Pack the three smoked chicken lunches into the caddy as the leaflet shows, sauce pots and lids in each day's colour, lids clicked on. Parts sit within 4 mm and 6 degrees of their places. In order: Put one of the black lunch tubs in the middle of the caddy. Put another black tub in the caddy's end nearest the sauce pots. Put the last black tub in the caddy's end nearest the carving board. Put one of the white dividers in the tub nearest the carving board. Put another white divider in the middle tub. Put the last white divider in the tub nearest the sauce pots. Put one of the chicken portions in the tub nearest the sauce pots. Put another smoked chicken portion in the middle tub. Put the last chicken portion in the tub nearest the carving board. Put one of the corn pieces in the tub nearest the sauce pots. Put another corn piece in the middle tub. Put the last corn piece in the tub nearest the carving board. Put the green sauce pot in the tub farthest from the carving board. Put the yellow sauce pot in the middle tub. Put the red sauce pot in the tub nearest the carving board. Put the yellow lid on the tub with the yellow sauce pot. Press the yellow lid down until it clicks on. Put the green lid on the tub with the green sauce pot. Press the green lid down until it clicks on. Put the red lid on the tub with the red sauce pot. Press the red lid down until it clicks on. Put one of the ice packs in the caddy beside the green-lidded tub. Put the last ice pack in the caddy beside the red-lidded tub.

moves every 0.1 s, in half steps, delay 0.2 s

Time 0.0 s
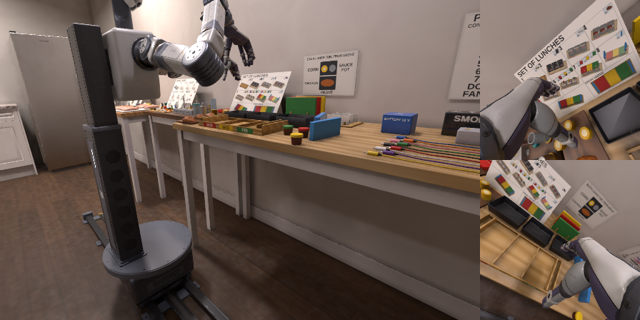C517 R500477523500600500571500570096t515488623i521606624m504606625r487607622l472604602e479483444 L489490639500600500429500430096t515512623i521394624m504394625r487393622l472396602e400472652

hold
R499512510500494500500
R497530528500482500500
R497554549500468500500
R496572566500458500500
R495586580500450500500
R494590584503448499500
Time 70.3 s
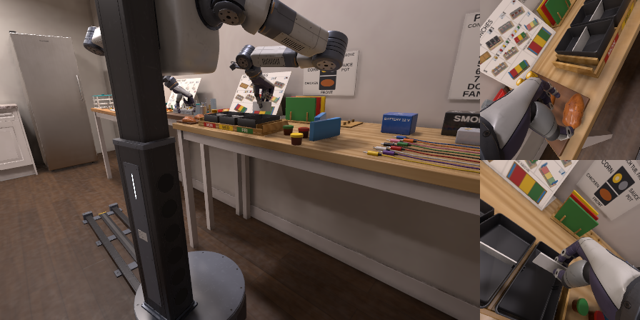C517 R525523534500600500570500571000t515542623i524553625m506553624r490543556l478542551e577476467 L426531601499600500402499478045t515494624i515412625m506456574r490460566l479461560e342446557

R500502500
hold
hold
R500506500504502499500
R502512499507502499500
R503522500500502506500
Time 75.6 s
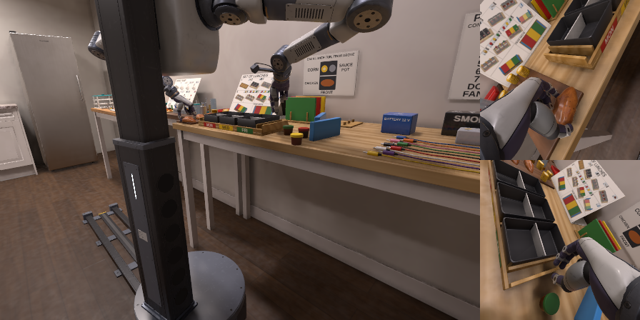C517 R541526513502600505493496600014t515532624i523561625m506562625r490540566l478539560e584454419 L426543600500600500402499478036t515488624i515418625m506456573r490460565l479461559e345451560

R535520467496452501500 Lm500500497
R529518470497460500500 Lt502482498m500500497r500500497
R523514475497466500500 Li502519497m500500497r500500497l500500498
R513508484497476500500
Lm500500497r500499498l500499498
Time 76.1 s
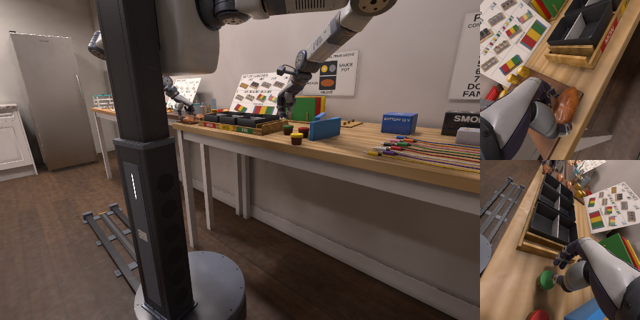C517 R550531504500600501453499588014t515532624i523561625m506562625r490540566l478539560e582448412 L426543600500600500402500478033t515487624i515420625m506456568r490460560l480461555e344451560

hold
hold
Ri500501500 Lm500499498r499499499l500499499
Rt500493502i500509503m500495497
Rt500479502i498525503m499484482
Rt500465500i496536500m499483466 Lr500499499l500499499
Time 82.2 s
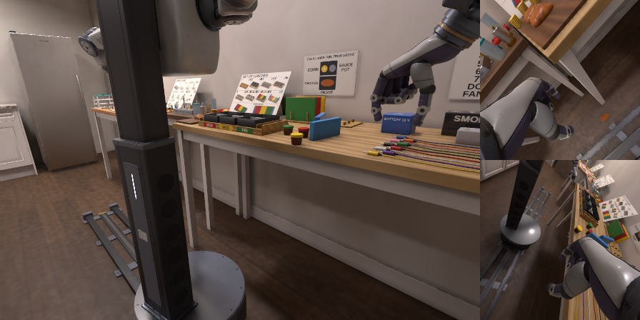C517 R581515372500600501444499583036t515511625i515582626m506543574r490540566l478539560e521446359 L372562608492600495414491449043t514493625i515414626m506457574r490460566l479461560e340447554

hold
R501504502 L500504500
R500510500e500510500 L500510500e500510500
R500516500e500518500 L500518500e499518498
R500522500e499526498 L500524500e499526498
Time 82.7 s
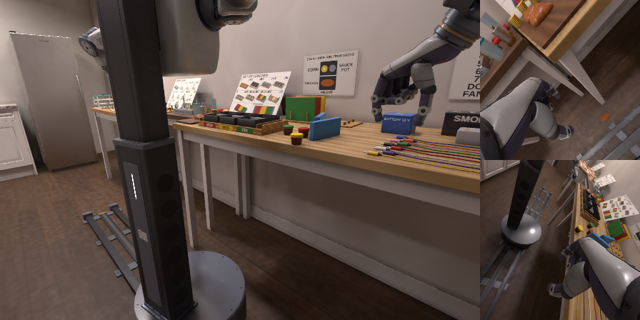C517 R581516372500600500444500583036t515511625i515582626m506543574r490540566l478539560e521446359 L372563608492600495414491449043t514493625i515414626m506457574r490460566l479461560e340448554

R500530500e500530500 L500530500e499530498
R500538500e500536500 L500536500e500536500
R500544500e500542500 L500544500e501542502
R501548502e500546500 L500550500e503546503
R500554500e500550500 L500554500e504550505
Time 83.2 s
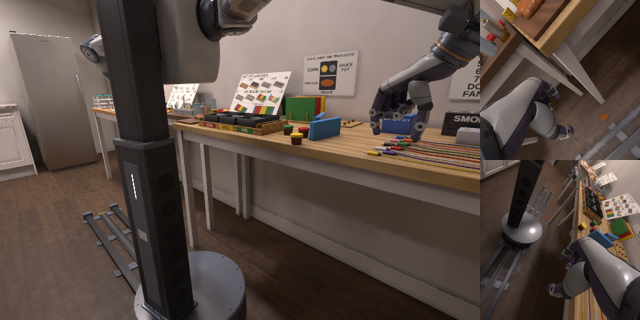C517 R581523372500600500444500583036t515511625i515582626m506543574r490540566l478539560e521453359 L372571608492600495414491449043t514493625i515414626m506457574r490460566l479461560e340454554

R500554500e500550500 L500552500e503550503
R500550500e500550500 L499552498e501548502
R500548500e500548500 L500548500e501548502
R500548500e500548500 L500550500e501548502
R500548500e500548500 L500548500e501548502
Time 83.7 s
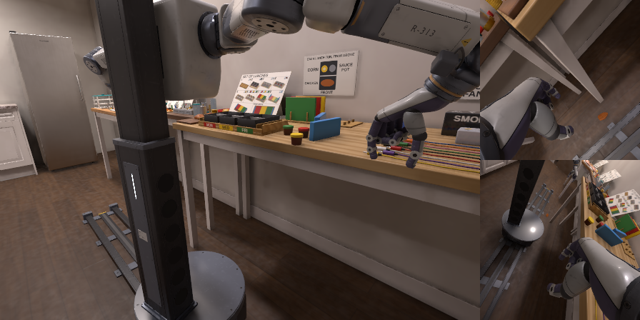C517 R581537372500600500444500583036t515511625i515582626m506543574r490540566l478539560e522466359 L372584608492600495414490449043t514493625i515414626m506457574r490460566l479461560e340467555

R500548500e500548500 L498550501e501548502
R500548500e500548500 L498548501e501548502
R500548500e500548500 L500550500e501548502
R500548500e500548500 L499550498e500546500
R500548500e500548500 L500548500e501546502
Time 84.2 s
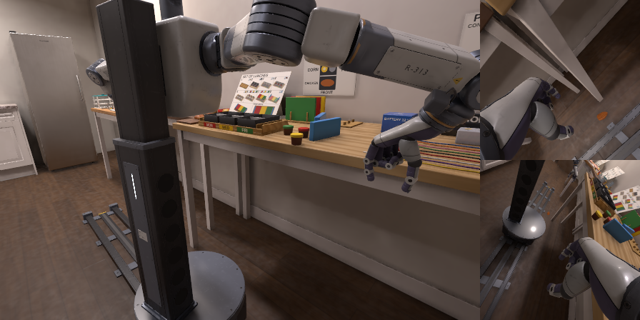C517 R581549372500600500444500583036t515511625i515582626m506543574r490540566l478539560e522478359 L372597609492600495414490449043t514493625i515414626m506457574r490460566l479461560e340480555

R500550500e500550500 L500548500e501548502
R500550500e500550500 L500550500e501548502
R500546500e499548498 L499548498e500546500
R500546500e499546498 L500548500e500546500
R500548500e500546500 L500548500e501546502
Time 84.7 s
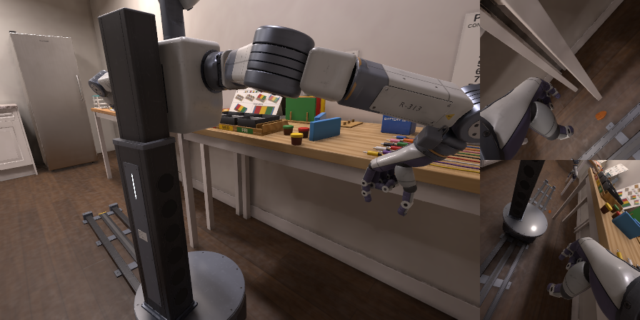C517 R581562372500600500444500583036t515511625i515582626m506543574r490540566l478539560e522491359 L372609608492600495414490449043t514493625i515414626m506457574r490460566l479461560e340492555

R500550500e500548500 L500550500e503548503
R500550500e500550500 L500550500e501548502
R500546500e497548500 L500546500e500546500
R500544500e497546500 L500546500e500546500
R500546500e499548498 L499548498e501546502
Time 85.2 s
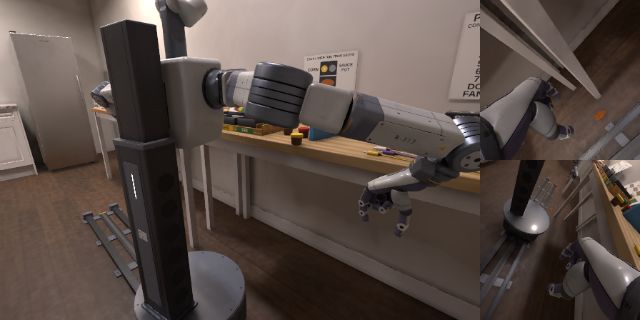C517 R581575372500600500444500583036t515511625i515582626m506543574r490540566l478539560e522503359 L372622608492600495414490449043t514493625i515414626m506457574r490460566l479461560e340505555

R500550500e500550500 L500552500e503548503
R500550500e500548500 L500550500e503548503
R500548500e500546500 L500548500e501546502
R500548500e500548500 L500548500e500546500
R500548500e500550500 L500548500e501546502
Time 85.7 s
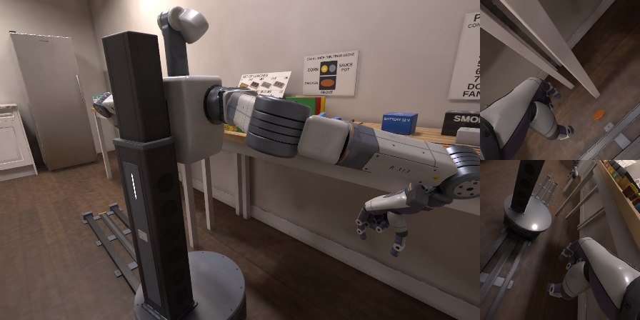C517 R581587372500600500444500583036t515511625i515582626m506543574r490540566l478539560e522516359 L372634608492600495414490449043t514493625i515414626m506457574r490460566l479461560e340517555

R500548500e500548500 L500548500e501546502
R500548500e500548500 L500550500e501546502
R500548500e500548500 L498550501e501546502
R500548500e500550500 L498550501e501546502
R500548500e499548498 L500546500e500546500
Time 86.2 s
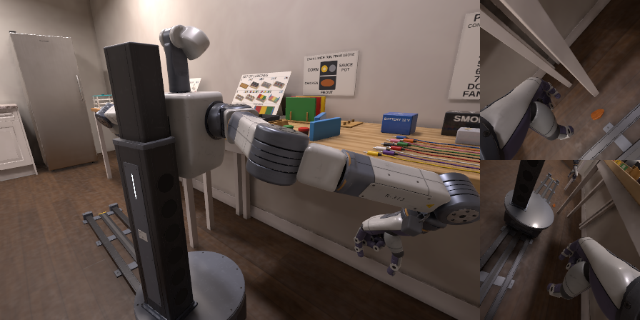C517 R581599372500600500444500583036t515511625i515582626m506543574r490540566l478539560e522528359 L372647608492600495414490449043t514493625i515414626m506457574r490460566l479461560e340530555

R500546500e499548498 L500546500e499546498
R500542500e497546500 L500542500e497544497
R500536500e497540500 L499536498e496540495
R500528500e497532500 L500528500e496532495
R500522500e499524498 L500522500e497524497
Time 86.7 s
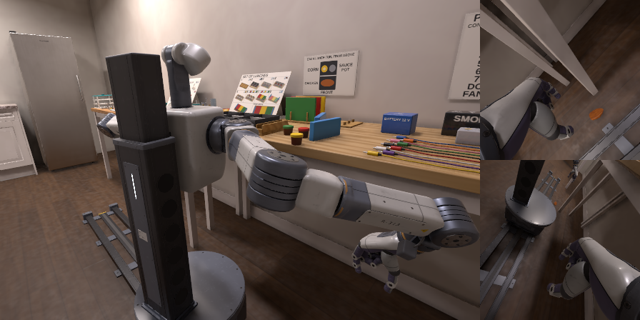C517 R581611372500600500444500583036t515511625i515582626m506543574r490540566l478539560e522541359 L372658608492600495414491449043t514493625i515414626m506457574r490460566l479461560e340542555

R500516500e500516500 L500516500e500516500
R500510500
L500504500
hold
hold
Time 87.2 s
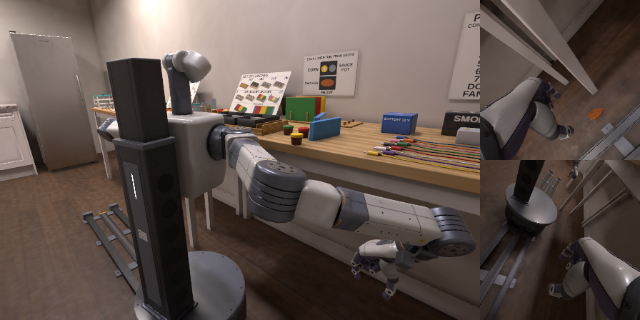C517 R581615372500600500444500583036t515511625i515582626m506543574r490540566l478539560e521546359 L372662608492600495414491449043t514493625i515414626m506457574r490460566l479461560e339548554

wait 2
R500506500 L500506500
R500514500e500514500 L500514500e500514500
R500524500e500524500 L500524500e499526498
R500532500e500534500 L500532500e497536497
R500538500e500538500 L501538502e500540500
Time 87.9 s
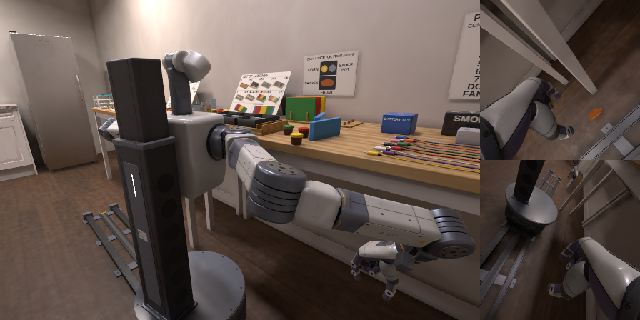C517 R581616372500600500444500583036t515511625i515582626m506543574r490540566l478539560e521547359 L372664608492600495414491449043t514493625i515414626m506457574r490460566l479461560e340548555

R500548500e500546500 L500548500e503544503
R500556500e500552500 L500558500e507548508
R500556500e500552500 L500556500e505548506
R500554500e500550500 L500554500e504548505
R500548500e500546500 L500548500e500546500
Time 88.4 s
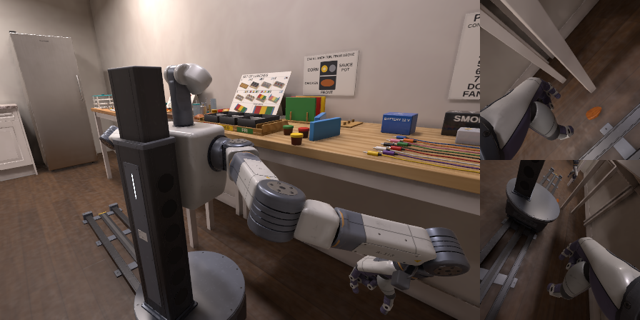C517 R581627372500600500444500583036t515511625i515582626m506543574r490540566l478539560e522558359 L372675608492600495414491449043t514493625i515414626m506457574r490460566l479461560e340559555

R500548500e500548500 L500550500e501548502
R500546500e500548500 L500550500e501546502
R500548500e500550500 L500550500e501546502
R500548500e500548500 L500548500e500546500
R500548500e500548500 L500550500e500548500
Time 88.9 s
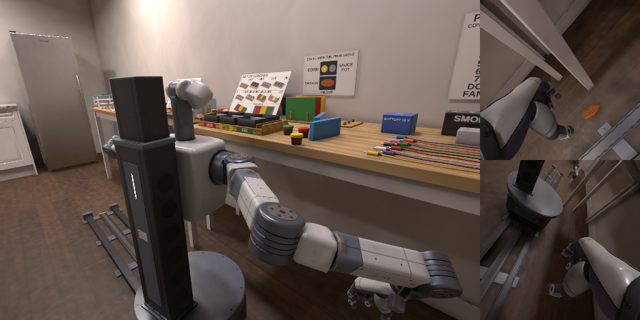C517 R581640372500600500444500583036t515511625i515582626m506543574r490540566l478539560e522570359 L372688608491600495414490449043t514493625i515414626m506457574r490460566l479461560e340572555

R500548500e500548500 L498548501e501546502
R500548500e500548500 L498550501e501546502
R500548500e500548500 L499550498e501546502
R500548500e500548500 L500550500e500546500
R500550500e500550500 L500552500e501548502
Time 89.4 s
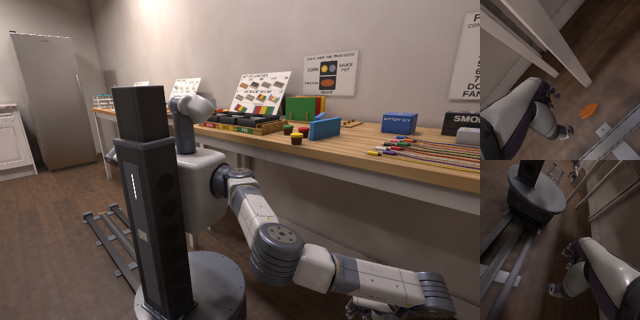C517 R581653372500600500444500583036t515511625i515582626m506543574r490540566l478539560e522583359 L372700608492600495414490449043t514493625i515414626m506457574r490460566l479461560e340584555

R500550500e500550500 L500550500e501546502
R500548500e500548500 L500550500e501546502
R500548500e500548500 L500550500e501546502
R500550500e500548500 L498550501e503546503
R500550500e500550500 L498550501e501546502
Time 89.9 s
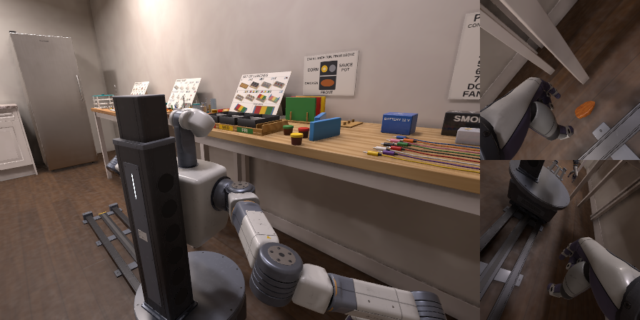C517 R581665372500600500444500583036t515511625i515582626m506543574r490540566l478539560e522595359 L372713608491600495414490449043t514493625i515414626m506457574r490460566l479461560e340597555

R500548500e500548500 L501548502e501546502
R500546500e499548498 L500550500e501546502
R500542500e497546500 L500546500e499546498
R500534500e497542500 L500536500e493544492
R500526500e497532500 L499526498e493532492
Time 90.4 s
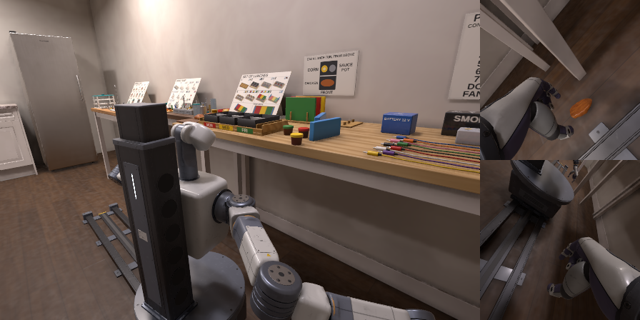C517 R581678372500600500444500583036t515511625i515582626m506543574r490540566l478539560e522608359 L372725608491600495414490449043t514493625i515414626m506457574r490460566l479461560e340609555

R500518500e499520498 L500516500e497518497
L500508500
hold
hold
L500500500
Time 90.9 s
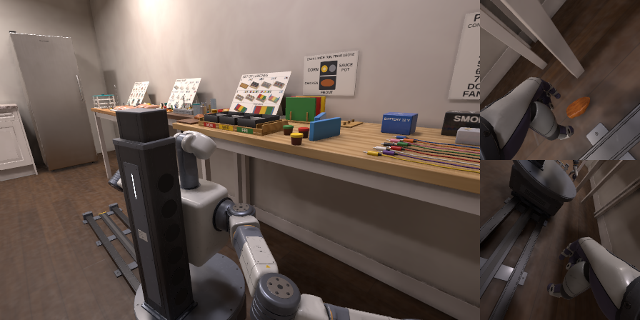C517 R581684372500600500444500583036t515511625i515582626m506543574r490540566l478539560e521615359 L372731608492600495414491449043t514493625i515414626m506457574r490460566l479461560e339616554

hold
L503504500
L512522505498498510500t501494500i501505500m500500499r500500499l500500499
L523546509496496520500t501500500i500499500m500499500r499500500l500499500
L536564511494494526500t500493500i500506500m500500499r500500499l500500499e565520573
L539572509494494526500t500501500i500499500m500500501r500500501l500500501e578526578
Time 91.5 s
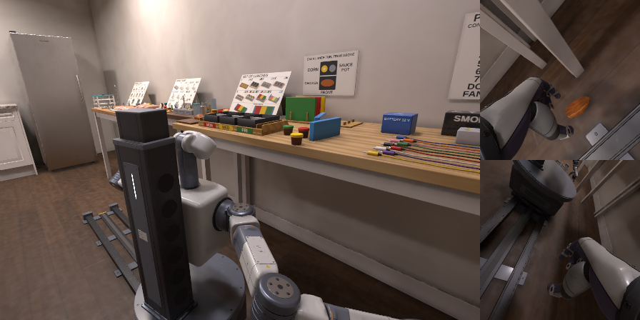C517 R581684372500600500444500583036t515511625i515582626m506543574r490540566l478539560e521615359 L373733609490599495415489449041t515492625i515415626m506457574r490460566l479461560e341616556

L538564510495494522500
L528546511497496518500
L514524504499498511500
L504508502
hold
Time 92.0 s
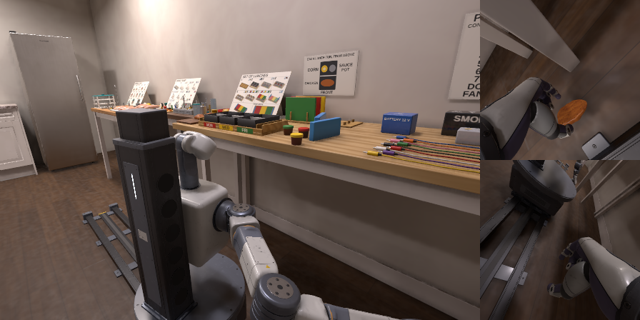C517 R581684372500600500444500583036t515511625i515582626m506543574r490540566l478539560e521615359 L380748611471595489422469446039t515491625i515416626m506457575r490460566l479461560e358622573

hold
L496516498
L490532495501500502500
L488538495
L490530498
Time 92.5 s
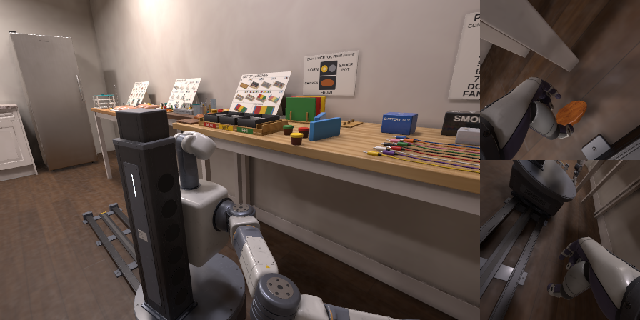C517 R581684372500600500444500583036t515511625i515582626m506543574r490540566l478539560e521615359 L381750611469594489422468446040t515491625i515416626m506457575r490460566l479461560e360623574

L492526497
L495524497e494526487
L496514498e494518490
L497506500e498506494
Le499504498
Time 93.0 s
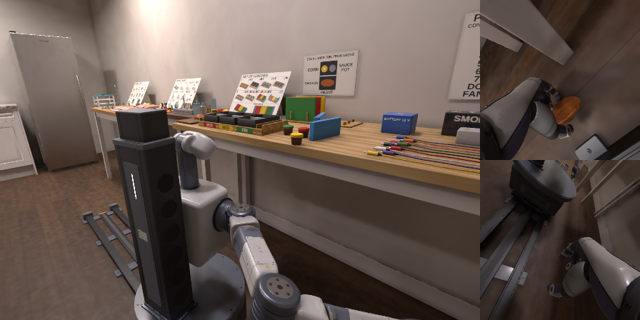C517 R581684372500600500444500583036t515511625i515582626m506543574r490540566l478539560e521615359 L378758610468594489422468446040t515491625i515416626m506457575r490460566l479461560e359631572

Lt500496500i500504500
R500500500 Li499504500
Li500505500
Lt500497500i500505500
Lt500497500i500505500
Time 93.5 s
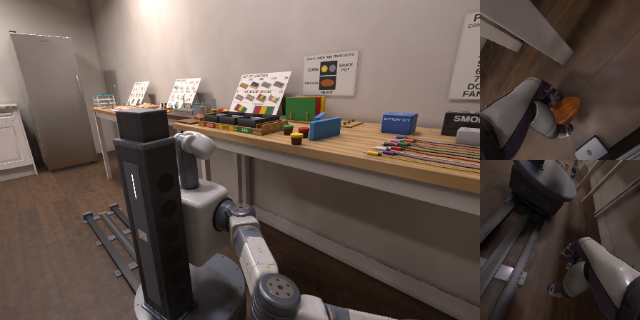C517 R581684372500600500444500583036t515511625i515582626m506543574r490540566l478539560e521615359 L378758610469594490422468446036t515488625i515418626m506457575r490460566l479461560e358632571

Lt500497500i500505500
Lt500496500i500505500
Lt500498500i500503500l500500499
Lt501490499i501509499m500500498r500500498l500500498
Lt501483497i502516497m500500497r500500497l501500497
Lt501481497i502519496m500500497r500500497
L500500500t501480496i502521495m500500497r500500497l501499497
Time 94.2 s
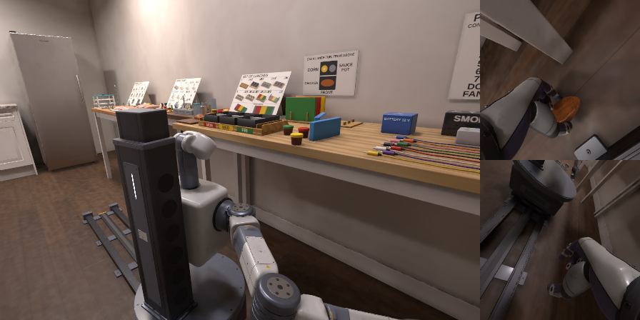C517 R581684372500600500444500583036t515511625i515582626m506543574r490540566l478539560e521615359 L378759610468594490423468446030t515485625i515424626m506457574r490460566l478461559e359632571

Lm500500497r500500497
Lm500500497r500500497l500500498
Lm500500497r500500497l500500498
L500496500
L500482500m500500497r500499497l500499498
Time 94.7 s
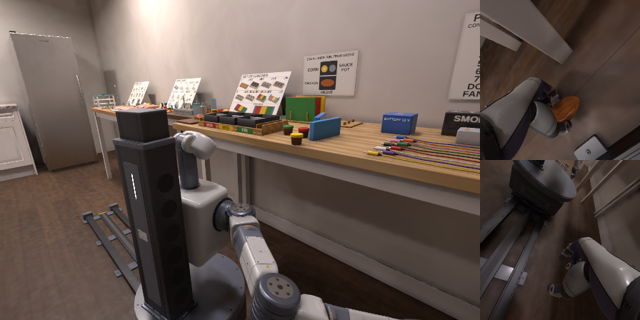C517 R581684372500600500444500583036t515511625i515582626m506543574r490540566l478539560e521615359 L378759610468594490423468446026t515482624i515426625m506456569r490460561l479460555e359632571

L500466500
L498454501m500500497r500499498l500499498e483458496
L497448500e473460487
L495432497500500497500
L493414492499500493500m500499498r500499499l500499499
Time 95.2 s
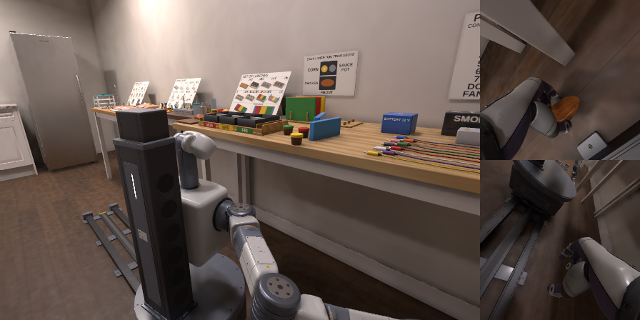C517 R581684372500600500444500583036t515511625i515582626m506543574r490540566l478539560e521615359 L378753610468594490422468446026t515482624i515426625m506456565r490459558l478459552e357627571

L492400491498500491500
L491394492498500491500
L489390493499502493500r499499499
L488388492499502493500
Re499500498 L491392492499502493500e461470433
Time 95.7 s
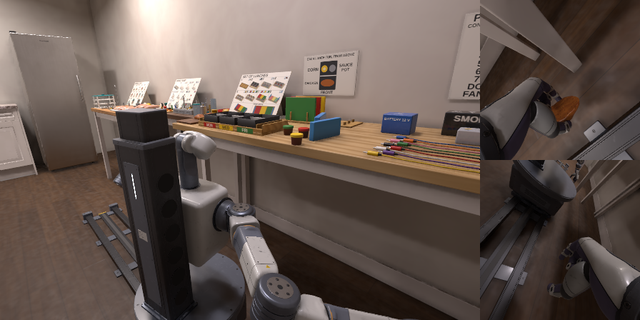C517 R581684372500600500444500583036t515511625i515582626m506543574r490540566l478539560e521615359 L376731609473596489421472446027t515482624i515426625m506455562r490458556l478458551e341616557

Re499500498 L491394492498500491500e472466445
L491394492498500491500e475474443
L491400492498500491500e477494443
L493416495498502494500
L496442495499502496500
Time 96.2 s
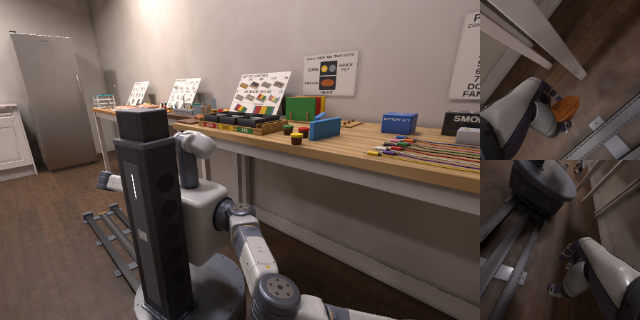C517 R581684372500600500444500583036t515511625i515582626m506543574r490540566l478539560e521615359 L374703607479597489419477447027t515482624i515426625m506455562r490457556l478458551e330611538

L499472498
L500490500499500498500
hold
L500500500
hold
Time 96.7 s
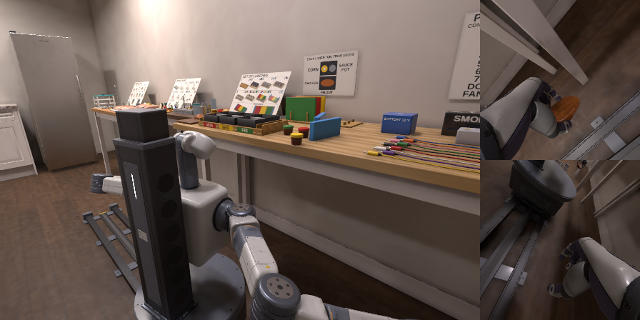C517 R581684372500600500444500583036t515511625i515582626m506543574r490540566l478539560e521615359 L373690606483598489417480448027t515482624i515426625m506455562r490457556l478458551e328610531

R500496500 L500498500
R500490500e500488500 L500490500e500492500
R500484500e500480500 L500482500e500484500
R500478500e500474500 L500476500e500476503
R500472500e500470500 L500472500e501470502
R500464500e499466498 L500464500e500466503
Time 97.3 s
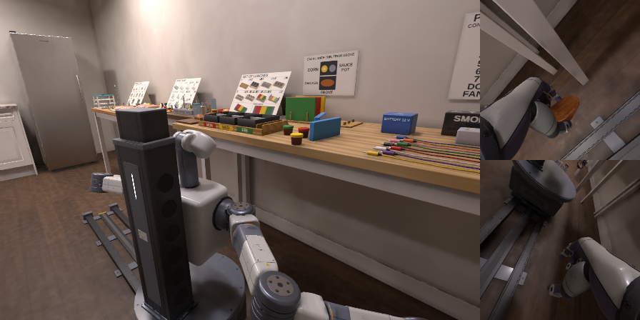C517 R581682372500600500444500583036t515511625i515582626m506543574r490540566l478539560e521613359 L373688606483598489417480448027t515482624i515426625m506455562r490457556l478458551e328608531

R500458500e497462500 L500458500e499464498
R500450500e497454500 L500450500e499456498
R500446500e499450498 L500446500e499452498
R500452500e500454500 L500452500e500454500
R500458500e500456500 L500456500e500456500
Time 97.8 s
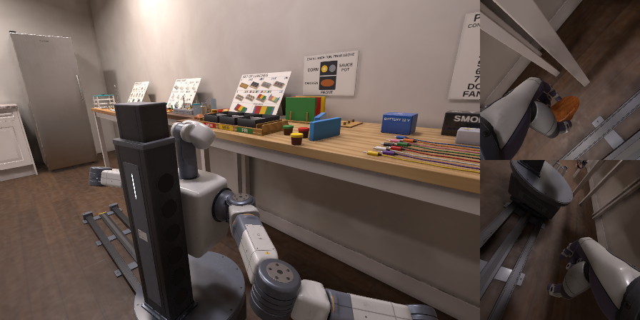C517 R581672372500600500444500583036t515511625i515582626m506543574r490540566l478539560e521604359 L373678606483598489417479448027t515482624i515426625m506455562r490457556l478458551e328599531

R500460500e500458500 L500458500e498456501
R500456500e500454500 L500452500e500454500
R500454500e500454500 L500452500e500454500
R500454500e500454500 L500454500e500456500
R500454500e499456498 L500456500e500458503
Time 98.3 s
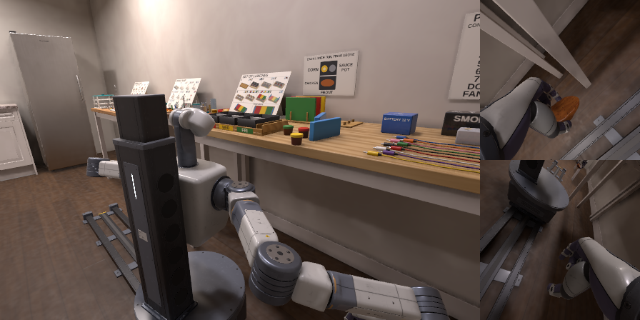C517 R581660372500600500444500583036t515511625i515582626m506543574r490540566l478539560e521592359 L373666606483598489417480448027t515482624i515426625m506455562r490457556l478458551e328587531

R500458500e500456500 L500458500e500456500
R500460500e500458500 L500460500e500456500
R500460500e500460500 L500460500e500460500
R500460500e499462498 L500458500e500464503
R500460500e499460498 L500458500e500460503
